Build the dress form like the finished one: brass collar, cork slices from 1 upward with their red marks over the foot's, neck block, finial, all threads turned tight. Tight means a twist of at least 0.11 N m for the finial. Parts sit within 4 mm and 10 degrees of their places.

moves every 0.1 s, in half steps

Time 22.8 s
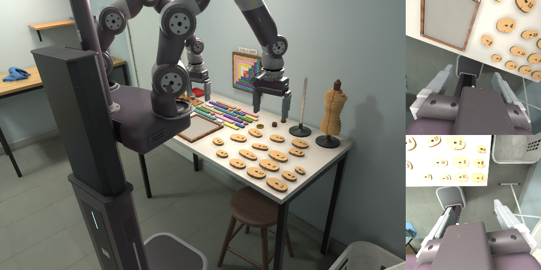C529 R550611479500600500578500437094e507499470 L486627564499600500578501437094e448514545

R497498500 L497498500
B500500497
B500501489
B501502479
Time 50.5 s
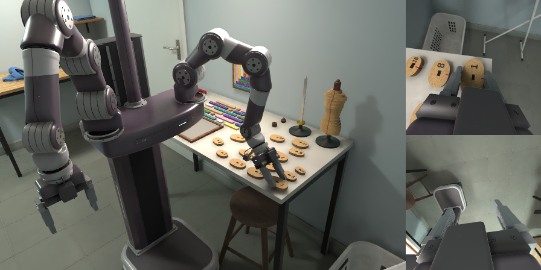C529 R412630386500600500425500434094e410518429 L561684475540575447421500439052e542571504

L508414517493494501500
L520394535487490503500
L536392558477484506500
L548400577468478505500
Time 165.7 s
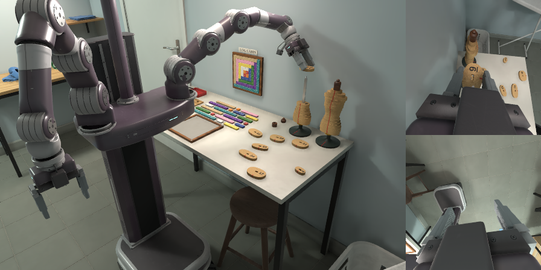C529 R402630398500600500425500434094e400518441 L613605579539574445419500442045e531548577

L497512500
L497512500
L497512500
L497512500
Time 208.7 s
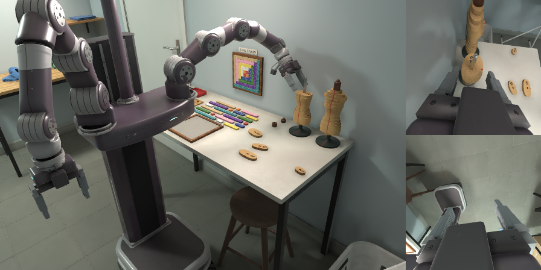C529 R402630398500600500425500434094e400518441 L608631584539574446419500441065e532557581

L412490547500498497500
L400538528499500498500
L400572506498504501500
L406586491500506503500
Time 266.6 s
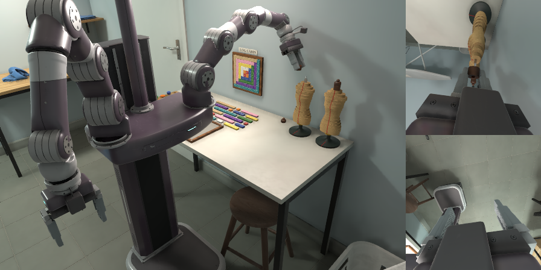C529 R420630376500600500425500434094e418518418 L606608587532582453583499556026e539548566

L505506506499494498500
L502504503499496498500
L498502501
L497500500500498500500
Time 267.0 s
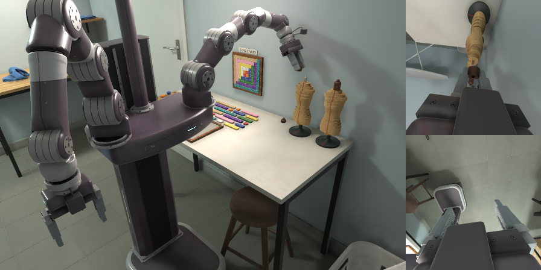C529 R420630376500600500425500434094e419518418 L607609588534582453581500558026e539549567

hold
L499498498
hold
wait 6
L509498483500502500500
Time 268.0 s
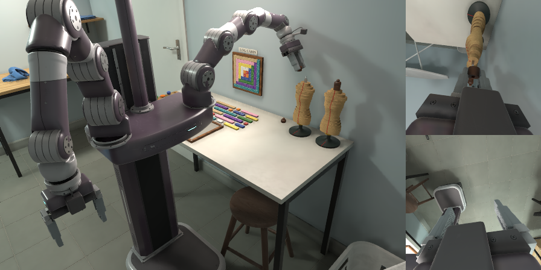C529 R420630376500600500425500434094e419518418 L607609588534582453581500558026e539549567

L518500468500504500500
L521504463500504500500
L520504467500504500500
L513506474
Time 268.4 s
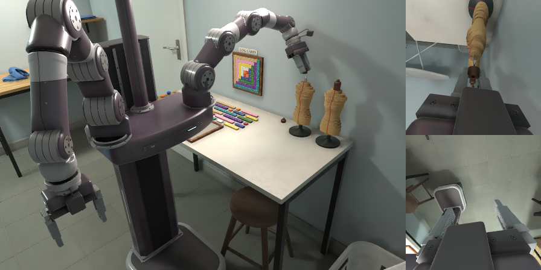C529 R420630375500600500425500434094e419518418 L612610580532582453583500556026e541549564

L508506484
L503508490
L501508494
L499510498
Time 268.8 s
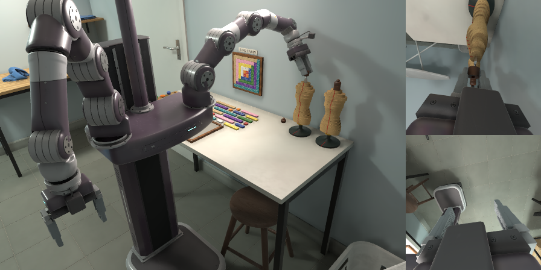C529 R420630376500600500425500434094e419518418 L613612579532582452583500556026e542549563

L500512500
L498512501
L497510500
L497508500
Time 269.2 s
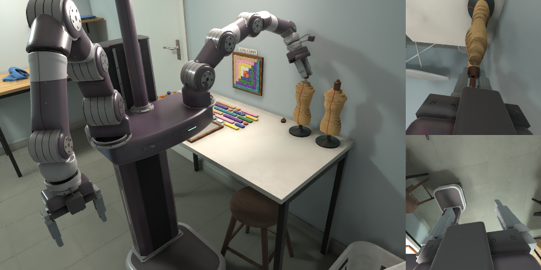C529 R420630376500600500425500434094e419518418 L613615579532582452583500556026e543550563

L499506498
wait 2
L497498500
hold
L497500500
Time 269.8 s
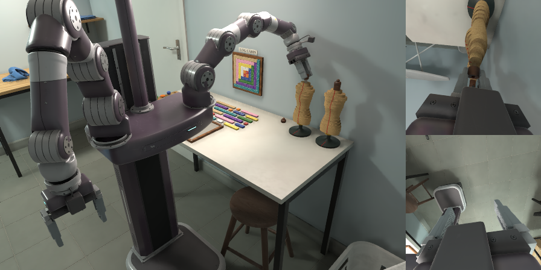C529 R420630375500600500425500434094e419518418 L613616579532582452583500556026e543551564

L497510500
L497520500
L497520500
L497512500
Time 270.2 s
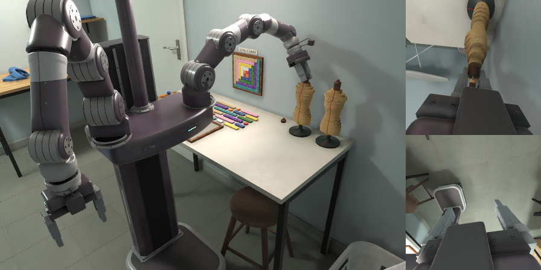C529 R420630375500600500425500434094e418518418 L613620579532582452583500556026e543552564

L496504501
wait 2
L497498500
hold
L497502500
L496504501500502500510
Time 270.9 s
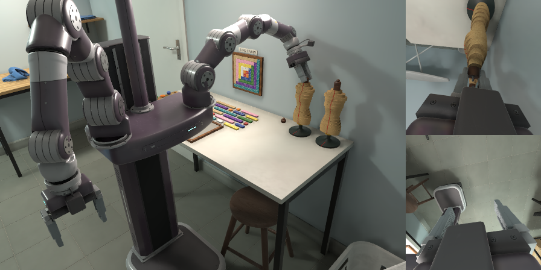C529 R420630375500600500425500434094e419518418 L613620579532582452583500556026e543552564

hold
L497500500500500500500
hold
L497494500
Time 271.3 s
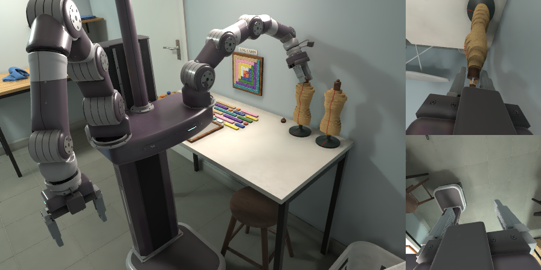C529 R420630376500600500425500434094e419518418 L612621579532582452583500556036e543553564

L492478509
L483458524498496501500
L471442538490478500500
L466438547482456499500
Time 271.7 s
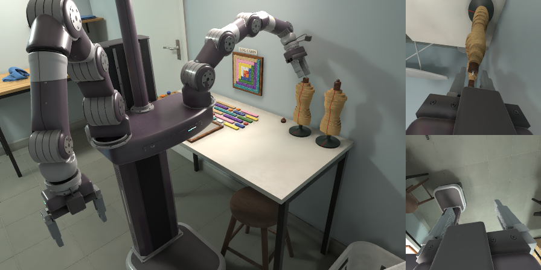C529 R420630375500600500425500434094e419518418 L610614584535581452579502561036e540549566

L471462541473434501500
L481490531464416503500
L487510528458410505500
L488518530455408508500
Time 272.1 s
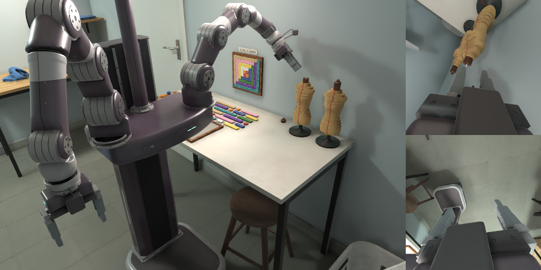C529 R420630376500600500425500434094e418518418 L605610590557572459541518589036e530541566

L490524533455410508500
L489526534455410508500
L487530536453410509500
L486534534452412510500
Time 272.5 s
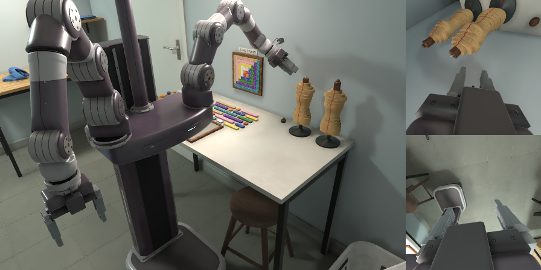C529 R420630376500600500425500434094e419518418 L603616598575564484471553579036e525537564

L486540534452412510500
L486546531451412509500
L486552527452412507500
L485556522452412507500
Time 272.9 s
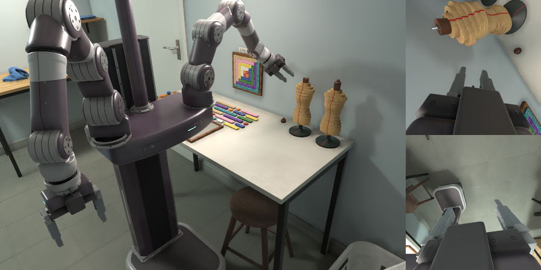C529 R420630376500600500425500434094e419518418 L600626605573568510432570521036e526538562

L486558521454412506500
L485560520455410505500
L485562520457410504500
L488564517457410501500
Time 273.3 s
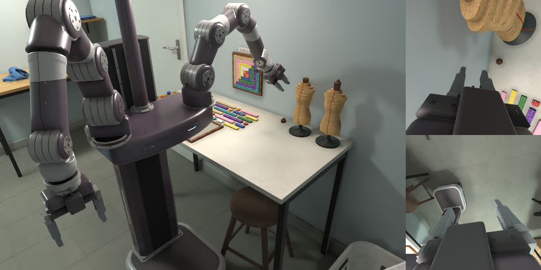C529 R420630375500600500425500434094e419518418 L596638609559576527436565460036e531542561

L491564515459408500500
L493566513459406500500
L497566512459408497500
L500566510462408494500
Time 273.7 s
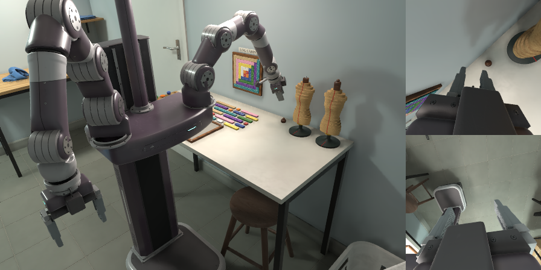C529 R420630375500600500425500434094e418518418 L593654613535587535490541409036e540550563

L505564506463408491500
L509564498461408493500
L512558493464420493500
L514552489467430493500
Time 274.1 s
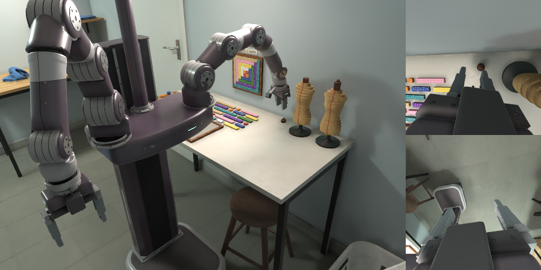C529 R420630375500600500425500434094e418518418 L595667613519594529547517413036e547564566

L511538488475450494500
L510524490482468496500
L507512492489482499500
L503508495493488498500
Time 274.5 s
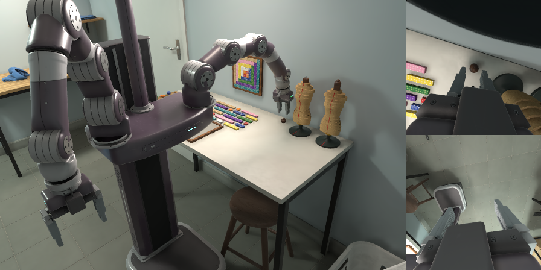C529 R420630376500600500425500434094e418518418 L597675611513597518574502432036e549572567

L500504497496494498500
L499502498497496500500
hold
hold
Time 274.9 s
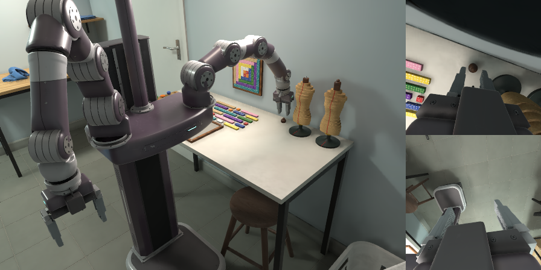C529 R420630376500600500425500434094e419518418 L598676611513598516577500436036e550574568

hold
L500516500
L498534501
L498540501
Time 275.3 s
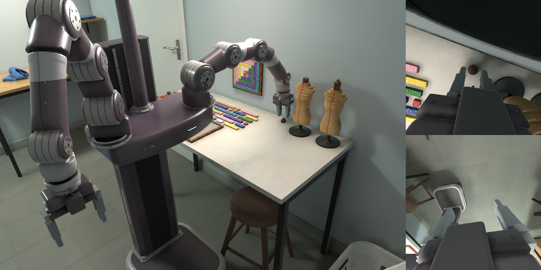C529 R420630375500600500425500434094e418518418 L598681611513598515577500436036e550577568

L498538501
L499532498
L499522498502500499500
L499512498
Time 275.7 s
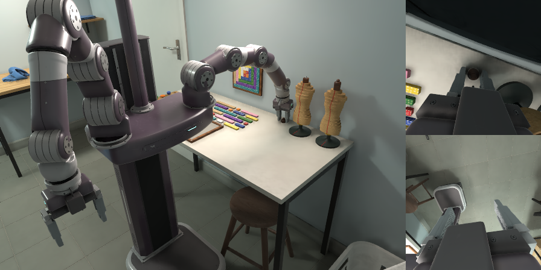C529 R420630376500600500425500434094e419518418 L598687611513598516577500436036e550584568

L497506500
hold
hold
L499498498500500500481
hold
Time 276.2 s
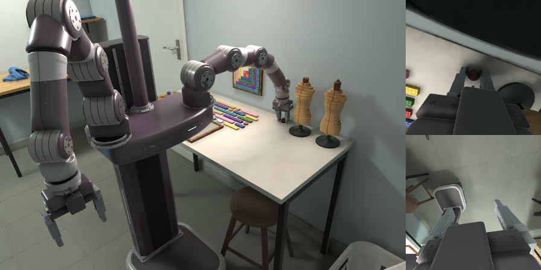C529 R420630376500600500425500434094e419518418 L598688611513598516577500436027e550585568

hold
hold
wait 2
L499474498
L496448498
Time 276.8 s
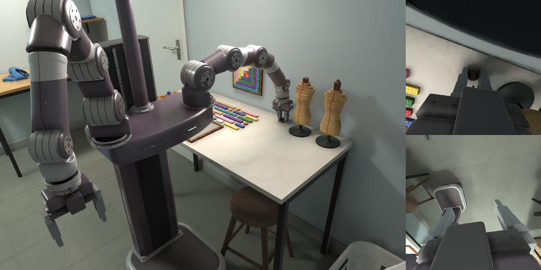C529 R420630376500600500425500434094e419518418 L598686611513598516577500436027e550583568

L478424492499496498500
L461416483499494498500
L452426469
L455446459500502503500
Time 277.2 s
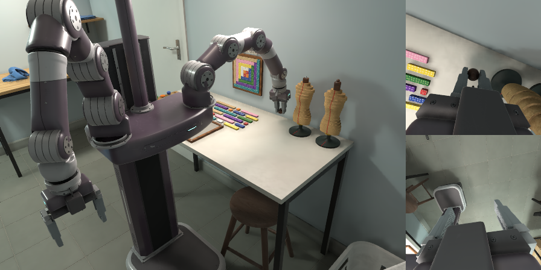C529 R420630375500600500425500434094e419518418 L593672608514598517578499438027e547564566

L466464463
L477478475500502503500
L486486486498502501500
L492492493498502501500
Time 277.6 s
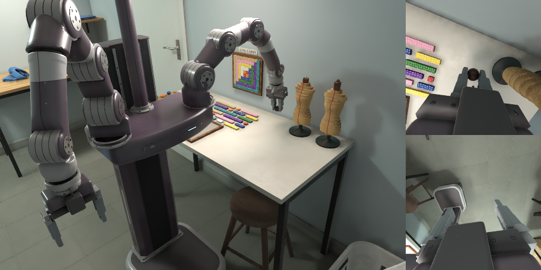C529 R420630375500600500425500434094e419518418 L586665601513598516577500436027e544555563

L496496498
hold
L499498498
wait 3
R499498498 L499496498
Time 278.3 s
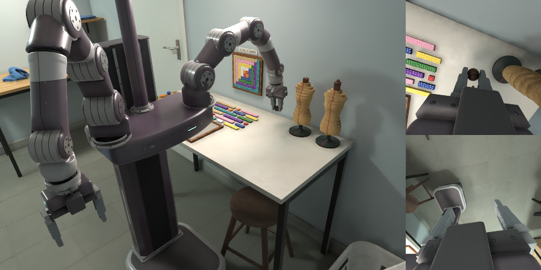C529 R420630375500600500425500434094e419518418 L586665601513598516577500436027e544555563

R499490498e500490500 L499488498e502486503
R499478498e500478500 L497476500e502476503
R497466500e499466498 L498466501e501466502
R497458500e500458500 L498456501e500460500
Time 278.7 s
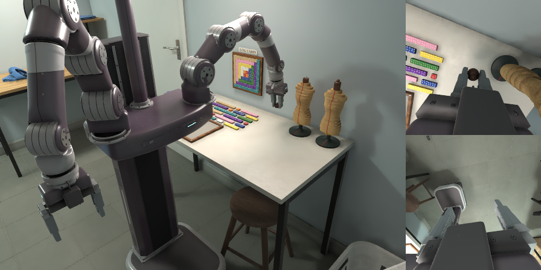C529 R420625375500600500425500434094e419513418 L586661601513598516577500436027e544550563

R497448500e501452504 L499446498e499450498
R499444498e501450507 L499442498e498448497
R499450498e500454503 L499450498e499452498
R499454498e500454500 L497452500e500454500
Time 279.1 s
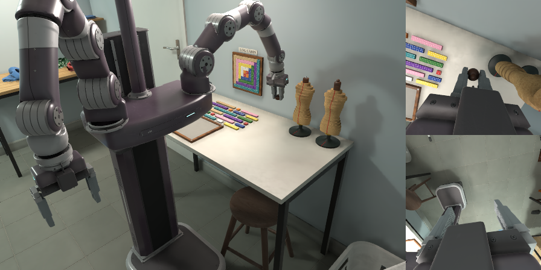C529 R420613375500600500425500434094e419503420 L586648601513598516577500436027e544539563

R497456500e500456500 L497454500e500454500
R497456500e500456500 L500454500e500456500
R499456498e500456500 L499454498e500456500
R500458500e502456499 L499454498e500456500
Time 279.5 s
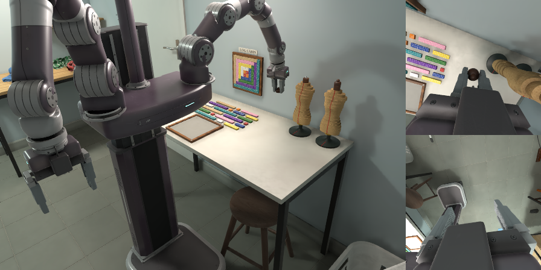C529 R420603375500600500425500434094e418493420 L586639601513598516577500436027e544530563

R499456498e502456499 L499454498e500456500
R497458500e499456498 L497456500e500456500
R497456500e500456500 L497454500e500456500
R497454500e500454500 L498452501e500454500
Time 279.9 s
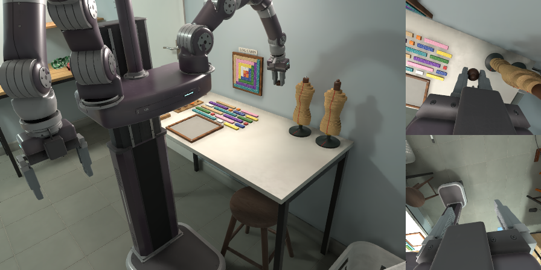C529 R420594375500600500425500434094e418484420 L586629601513598516577500436027e544520563

R499454498e500454500 L500454500e500456500
R499458498e502456499 L499456498e500456500
R499458498e500458500 L499454498e500456500
R497460500e500458500 L499456498e500458500
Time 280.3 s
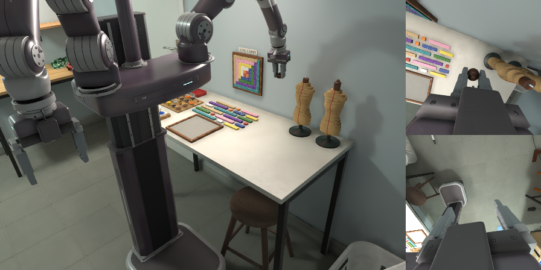C529 R420584375500600500425500434094e419475419 L586620601513598516577500436027e544511563

R497466500e501462494 L497464500e501464502
R497476500e501468492 L497474500e502474503
R499488498 Le503488500
L499496498
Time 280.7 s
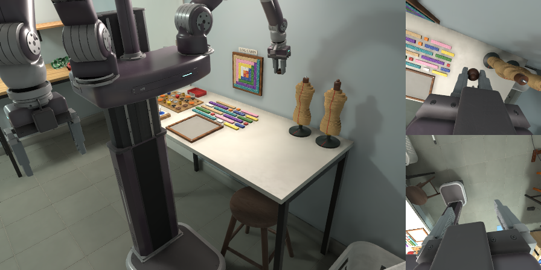C529 R420580375500600500425500434094e419468418 L586616601513598516577500436027e544505564

hold
hold
hold
L512490493499490498500
L529484485499476498500
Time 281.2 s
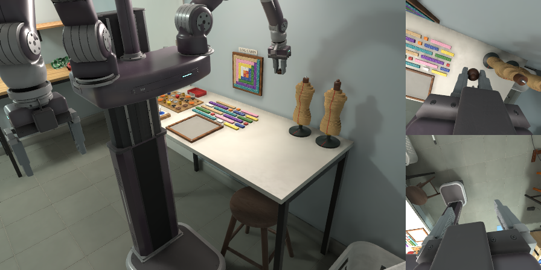C529 R420580375500600500425500434094e419468418 L587615601513598516579499438027e545505563

L549478474498458497500
L564472465498446497500
L573468460499438496500
L570472460501436494500
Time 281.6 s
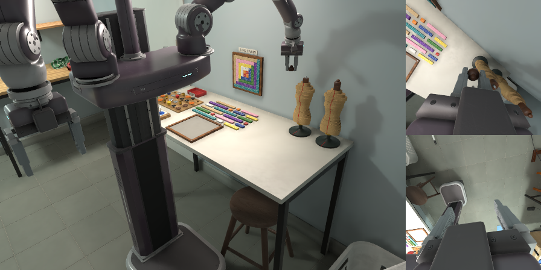C529 R420580375500600500425500434094e419468418 L600610594508598519596498471027e551507556

L557482462500444497500
L541492465500456500500
L523498474498470501500
L510500484500482503500
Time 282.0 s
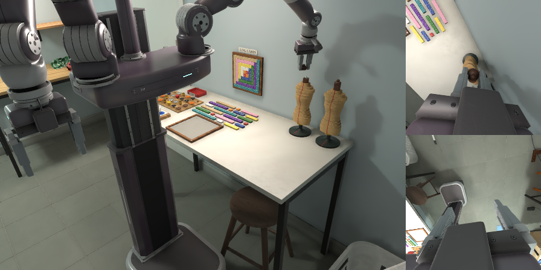C529 R420580375500600500425500434094e419468418 L610608588502598522600497502027e557513550

L503500490500492503500
L501500494498496501500
L499500496498496501500
hold
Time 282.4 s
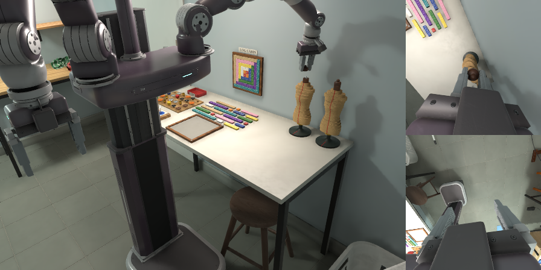C529 R420580375500600500425500434094e419468418 L611609586498598521600499510027e559515550

hold
hold
hold
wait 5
L497500487
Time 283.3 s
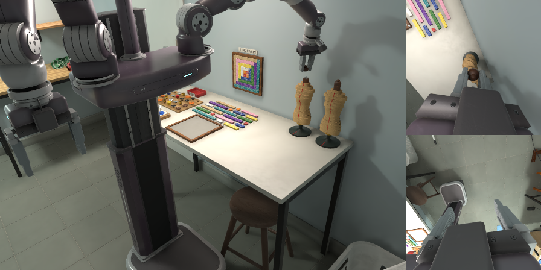C529 R420580375500600500425500434094e419468418 L611609586498598521600500510027e559515550

L499504476
L500508474
L499510483
L498512488
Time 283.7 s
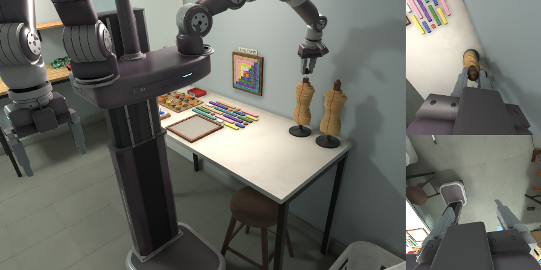C529 R420580375500600500425500434094e419468418 L612611582498598521600500510027e560515547

L498510494
L498508497
L497506500
hold
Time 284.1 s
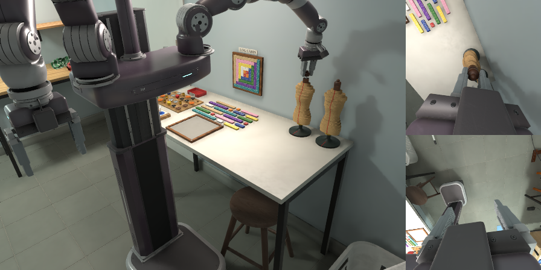C529 R420580375500600500425500434094e419468418 L612614581498598521600500510027e560517547

hold
L497498500
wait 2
L497498500
L497500500
L497502500
L497504500
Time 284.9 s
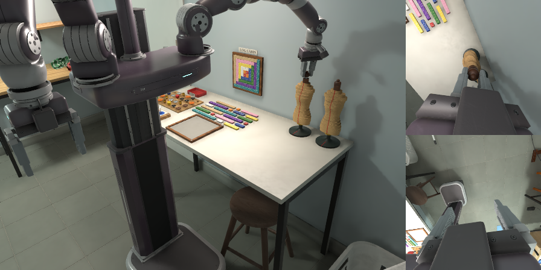C529 R420580375500600500425500434094e419468418 L612614581498598521600500510027e560517547

L497504500
L497504500
L497502500
L497502500500500500500
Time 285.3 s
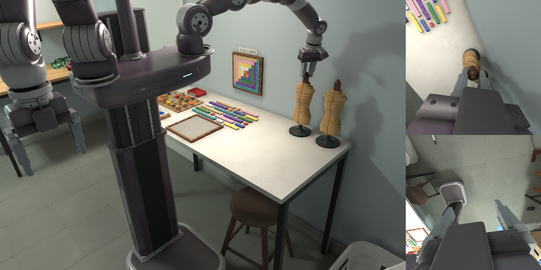C529 R420580375500600500425500434094e419468418 L612615581498598521600500510027e560518547

hold
hold
hold
L497500500
L497500500500500500510
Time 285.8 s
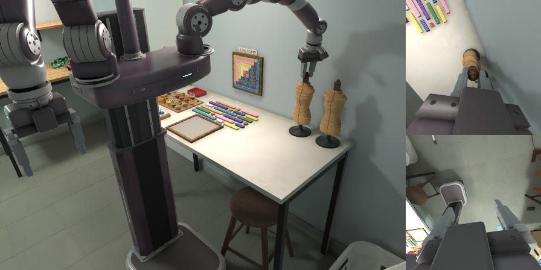C529 R420580375500600500425500434094e419468418 L612615581498598521600500510031e560518547

hold
L497498500497500500500
L497496500489500499500
L497498500479500499500
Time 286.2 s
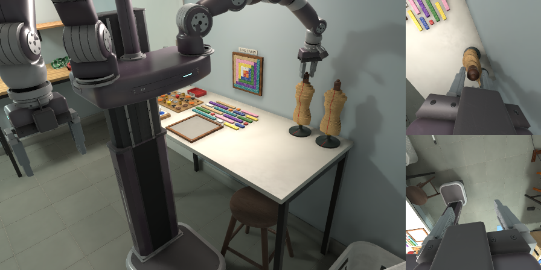C529 R420580375500600500425500434094e419468418 L612615581498599516600500510037e560518548

L496500501473500498500
L498498501472494497500
L498498501482460496500
L497498500493424498500
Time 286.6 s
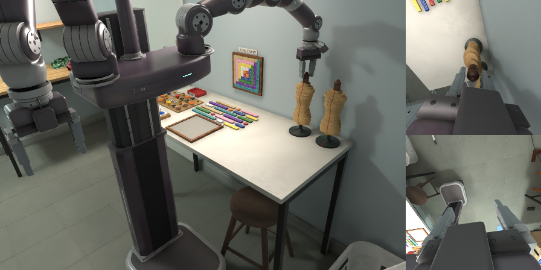C529 R420580376500600500425500434094e419468418 L611616581499600500596501529037e559522553

L497498500499406498500
L499496498500402500500
L497496500500402500500
L497498500500410500500
